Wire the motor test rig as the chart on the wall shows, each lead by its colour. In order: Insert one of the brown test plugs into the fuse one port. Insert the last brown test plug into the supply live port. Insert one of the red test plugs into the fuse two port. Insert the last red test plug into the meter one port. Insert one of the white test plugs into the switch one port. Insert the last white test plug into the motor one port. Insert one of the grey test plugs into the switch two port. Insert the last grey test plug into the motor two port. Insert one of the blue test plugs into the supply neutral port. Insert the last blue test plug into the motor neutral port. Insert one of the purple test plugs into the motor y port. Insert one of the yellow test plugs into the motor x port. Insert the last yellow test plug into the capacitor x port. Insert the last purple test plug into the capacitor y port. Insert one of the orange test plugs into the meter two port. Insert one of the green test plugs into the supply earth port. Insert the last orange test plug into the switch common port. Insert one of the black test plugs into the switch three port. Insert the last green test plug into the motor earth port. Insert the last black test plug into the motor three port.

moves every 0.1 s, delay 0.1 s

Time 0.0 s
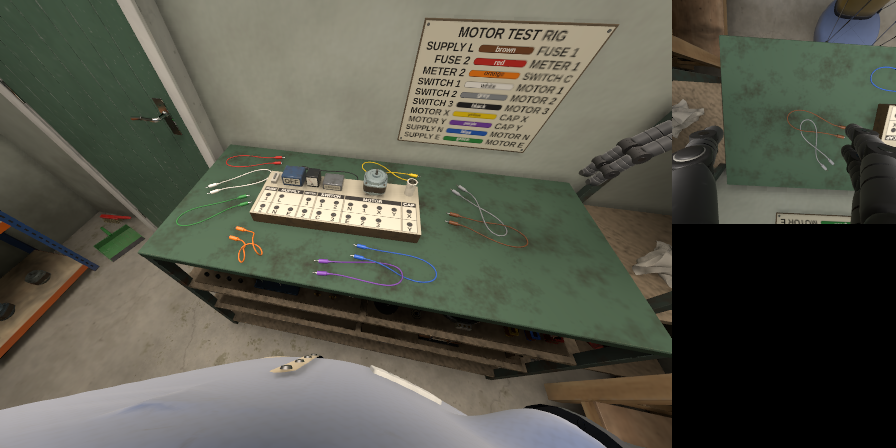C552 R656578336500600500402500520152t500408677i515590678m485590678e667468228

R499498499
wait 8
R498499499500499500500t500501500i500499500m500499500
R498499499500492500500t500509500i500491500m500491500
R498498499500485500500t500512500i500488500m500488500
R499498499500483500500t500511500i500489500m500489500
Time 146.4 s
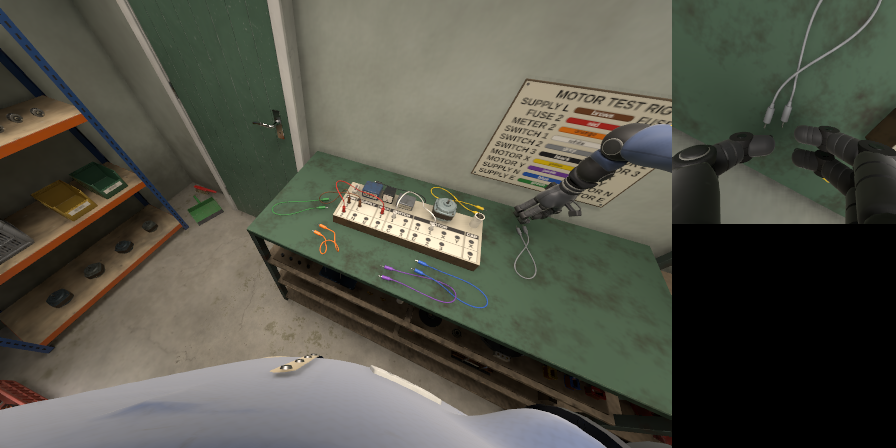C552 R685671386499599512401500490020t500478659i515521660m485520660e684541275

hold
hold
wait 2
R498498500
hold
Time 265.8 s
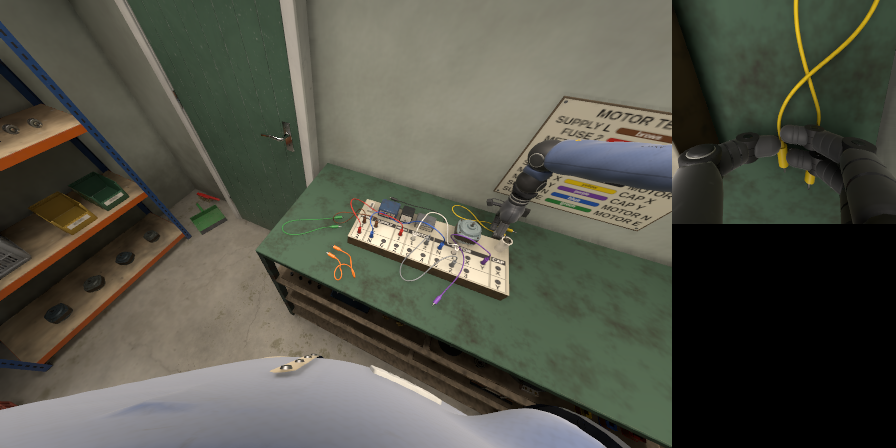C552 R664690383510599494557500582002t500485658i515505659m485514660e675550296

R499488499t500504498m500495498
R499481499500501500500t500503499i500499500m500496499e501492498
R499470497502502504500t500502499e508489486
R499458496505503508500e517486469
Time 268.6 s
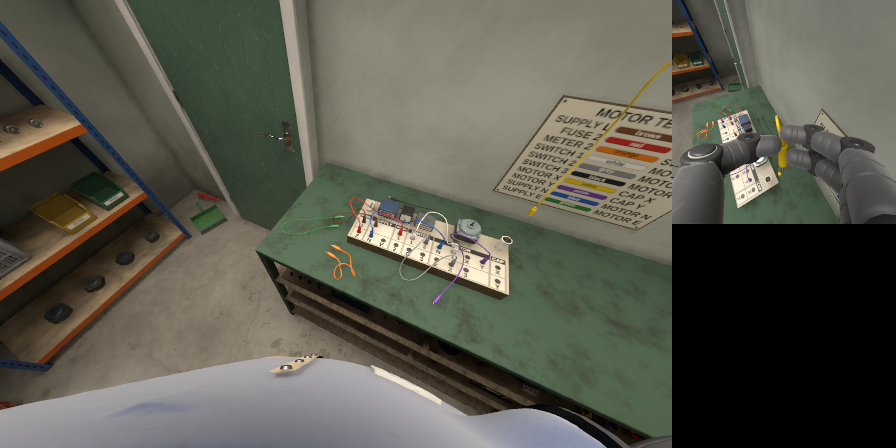C552 R662534362457565563583500556001t500486659i515504660m485513661e694536215

hold
hold
hold
B499504497
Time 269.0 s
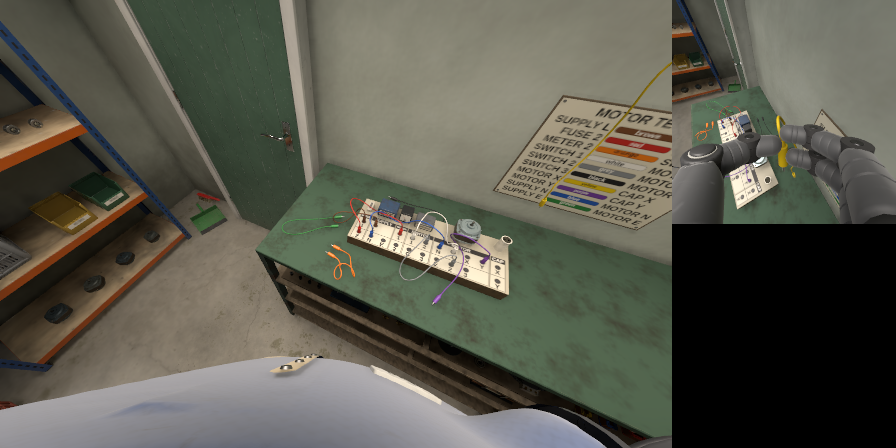C552 R661533362457564564583500556001t500486659i515504660m485513661e694536215

B498514490
B496527480
B494540471
Rt500505497i500497498m500494497 B493550465
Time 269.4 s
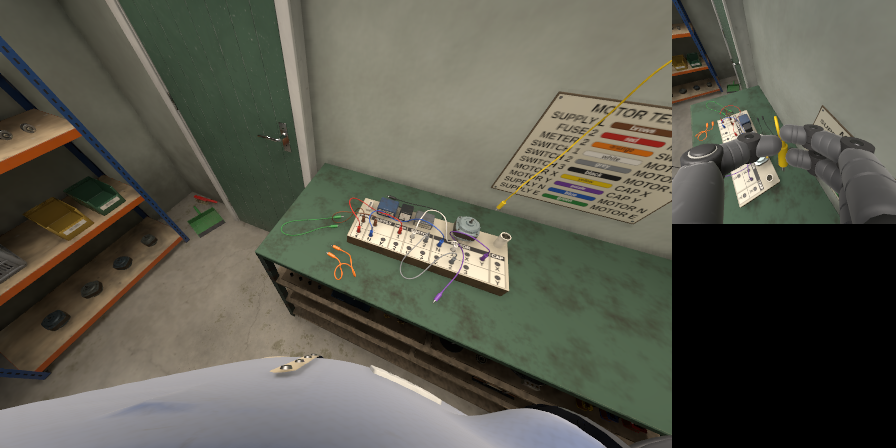C552 R660534362457564564583500556001t500486659i515504660m485513661e689536212

Rt500503498i500498499m500495498 B492557460
B492558458
Rt500504498 B492557459
B492552463
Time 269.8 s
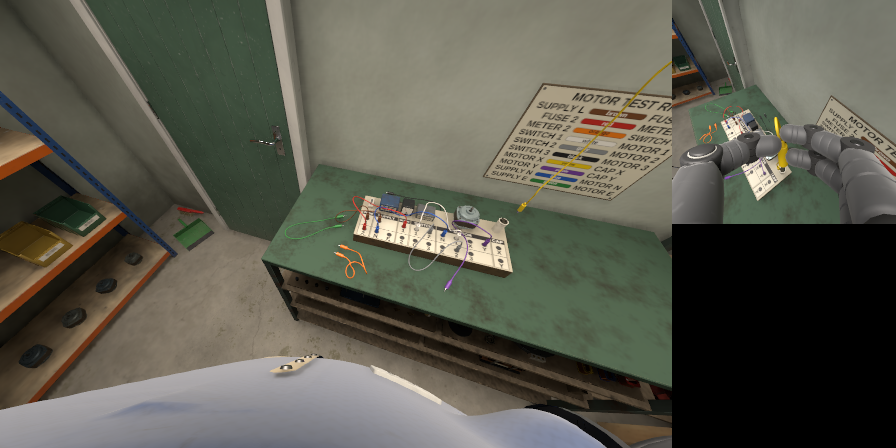C552 R661533362458564564583499556001t500485659i515505660m485513661e692536212

B493544468
B495533476
B496520486
hold
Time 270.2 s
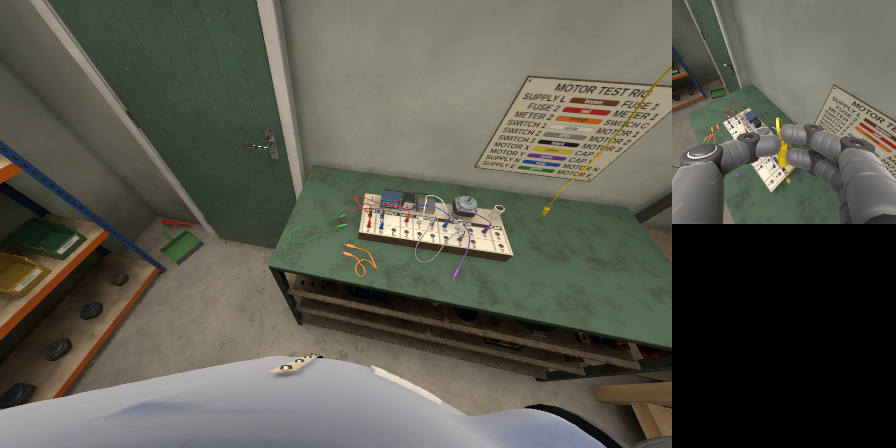C552 R663533362458564564583500556001t500485659i515505660m485513661e695537214

hold
hold
hold
hold
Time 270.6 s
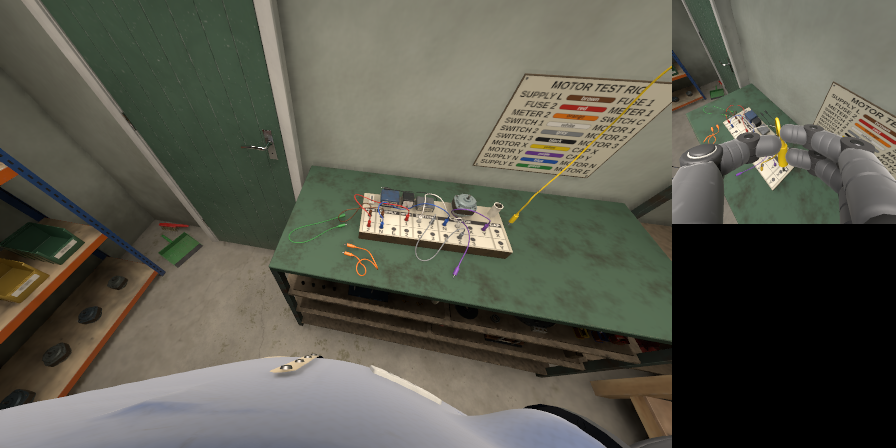C552 R662534362457564564583500556001t500485659i515505660m485513661e694536214

hold
hold
hold
hold
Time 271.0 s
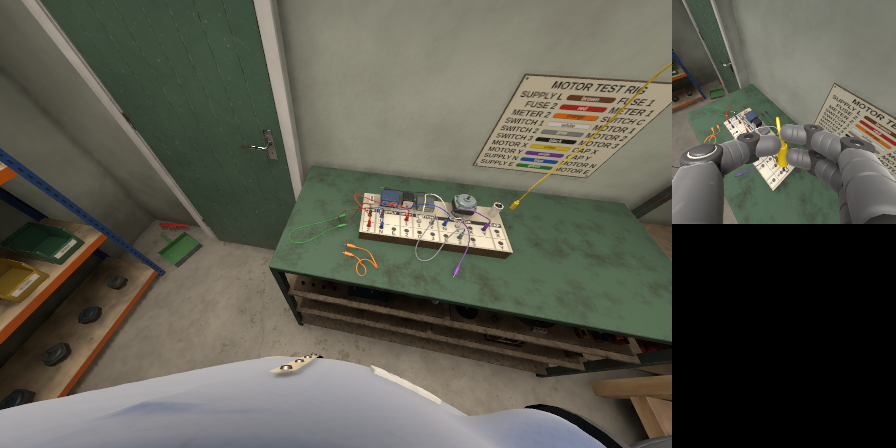C552 R661533362457564564583500556001t500485659i515505660m485513661e695536215

hold
hold
hold
hold
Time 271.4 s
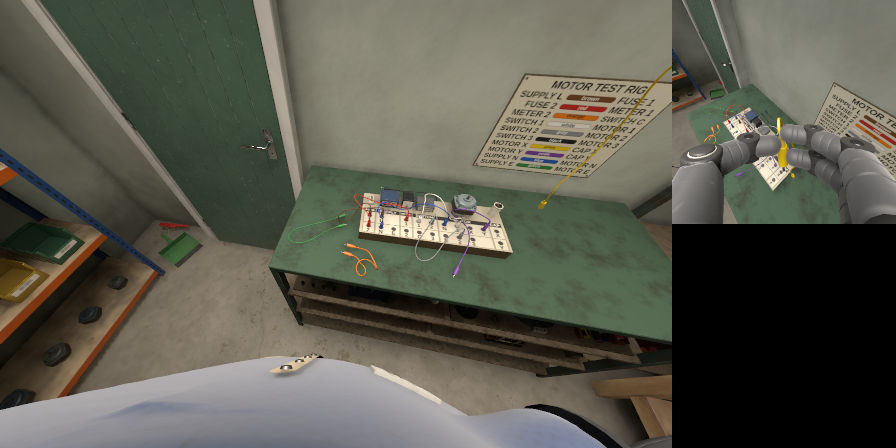C552 R661534362457564564583500556001t500485659i515505660m485513661e694536215

hold
R497498495
R494498490500499500500
R491499485500498500500
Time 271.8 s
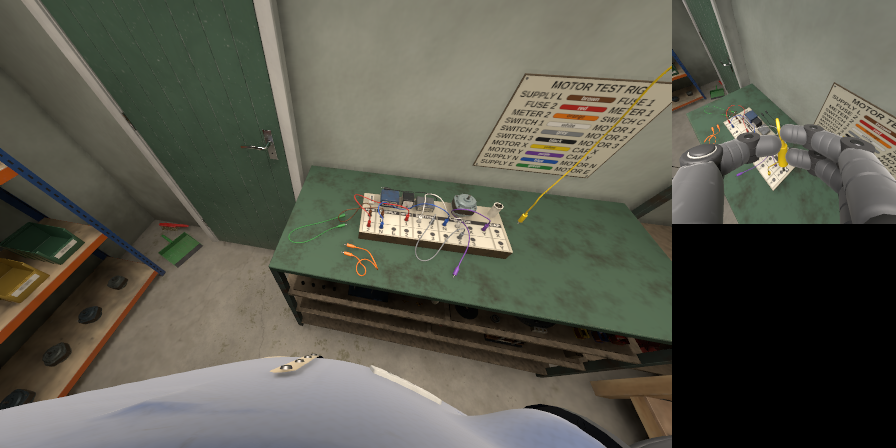C552 R661533361457564564583500556001t500485659i515505660m485513661e694537213

R489500480500498500500
R486506474500498500500
R483514468500497500500
R481527464500497500500
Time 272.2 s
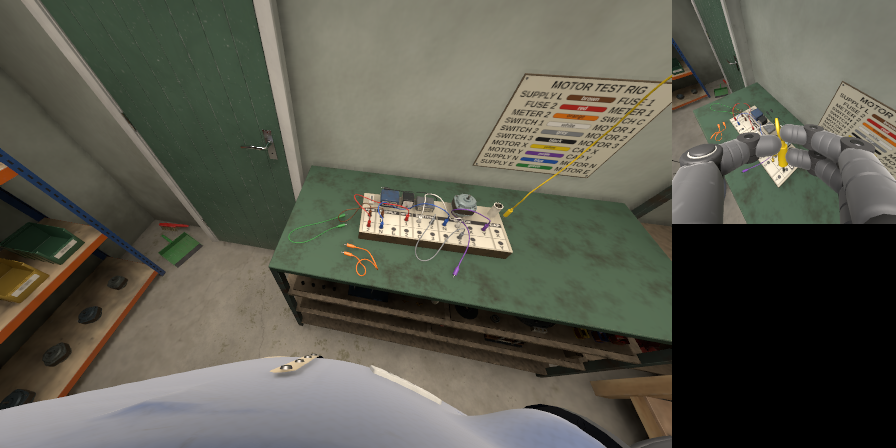C552 R656536351456564563581499558001t500485659i515505660m485513661e694544206

R480537463500497500500t500505497i500497498
R480543465500497500500t500506497m500494497
R479547468500497501500i500496498e492539464
R479548472500496502500t500507496i500496497m500493496
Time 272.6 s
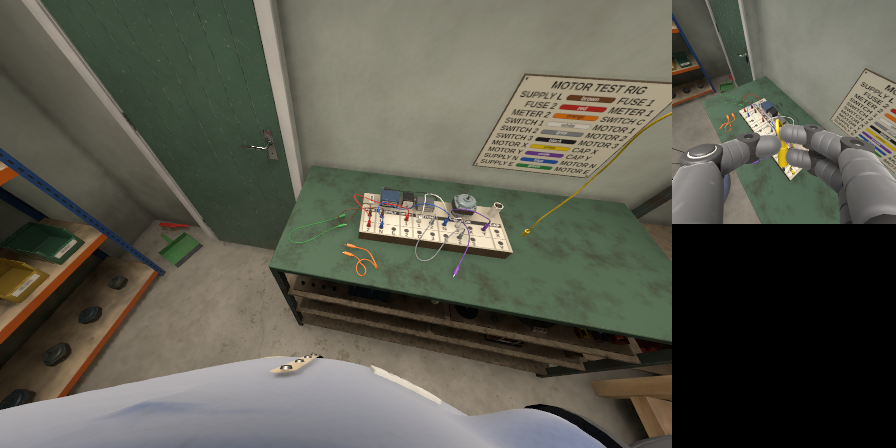C552 R648554336454564561579499561001t500485659i515505660m485513661e692560190

R479547477502496503500i500495497
R479548483503497504500
R480547488504498505500t500507496e484532466
R482548497504498506500e485529472
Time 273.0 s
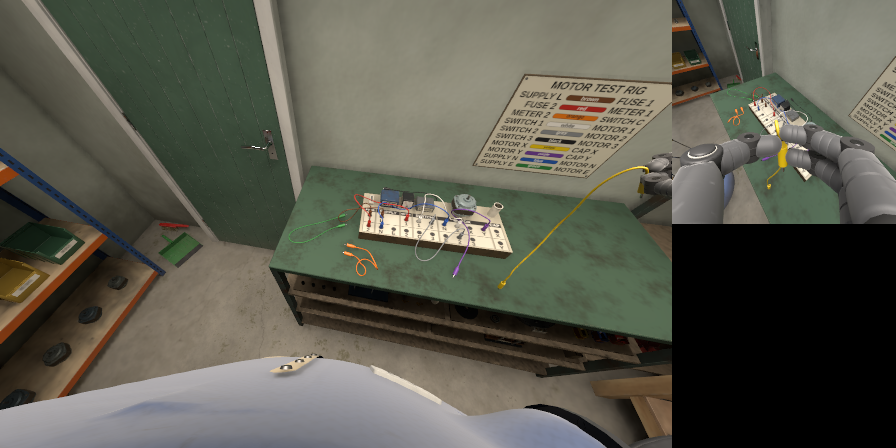C552 R639576328448560561576500565000t500486659i515504660m485513661e686574175

R484548507505498507500e488520478
R488549518505498507500e493511488
R491548528506498507500e499503499
R494549538506498508500e506494512
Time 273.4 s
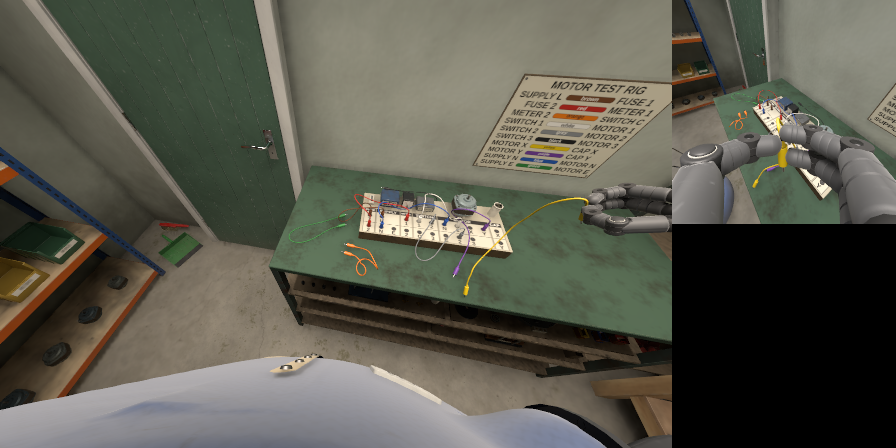C552 R632597333440549563574503567000t500486659i515504660m485513661e684579171

R496549543506499508500e512486525
R498544543506500507500e514481532
R500540540505500506500
R500535534504500505500
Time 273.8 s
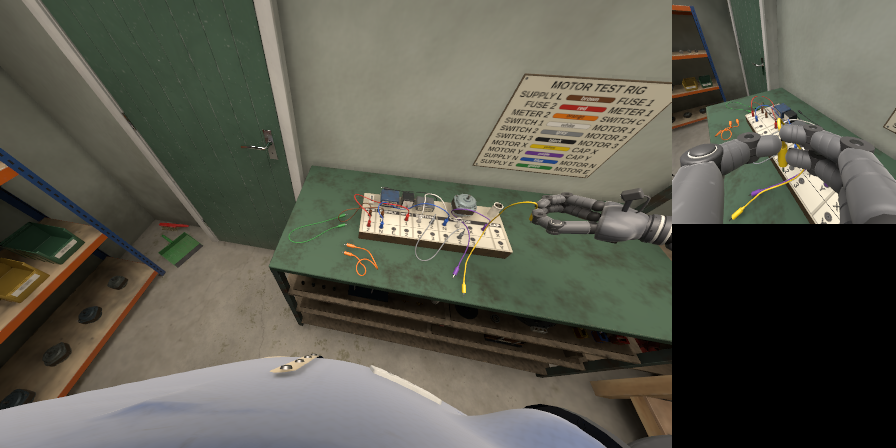C552 R631618351433537565571506570000t500486659i515504660m485513661e690569186

R499528525503501504500
R500523519503501504500
R501521517503501503500
R500522518503500503500
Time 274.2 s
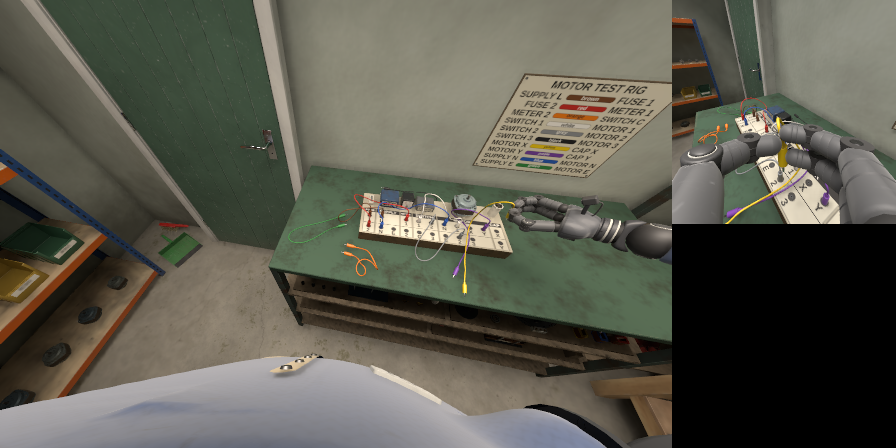C552 R631630362430529565570508571000t500486659i515504660m485513661e694557203

R499524518503500504500
R498526518502500504500
R498526517502500503500
R498523515503500503500t500506497i500497498m500493497
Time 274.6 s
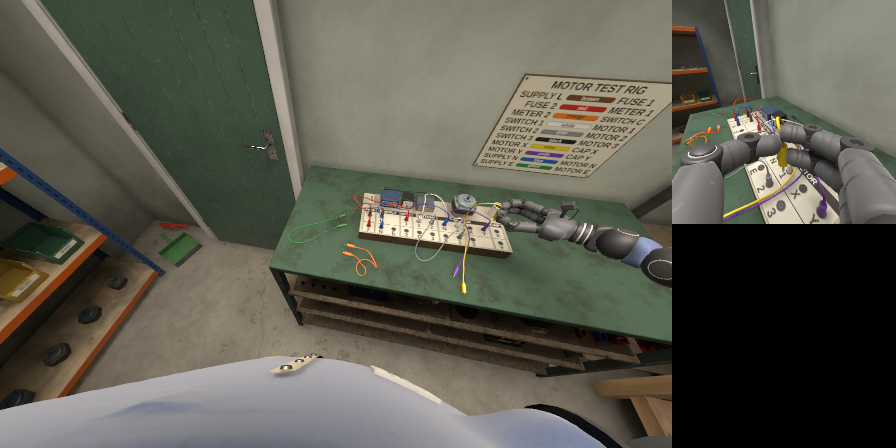C552 R631641371428523566569510572000t500486659i515504660m485513661e696551225

R499518510503501503500t500507496i500496497
R499513507502501502500t500506497i500497498
R498511506501501502500t500504498i500498499m500495498
R498511507501501502500e497514517
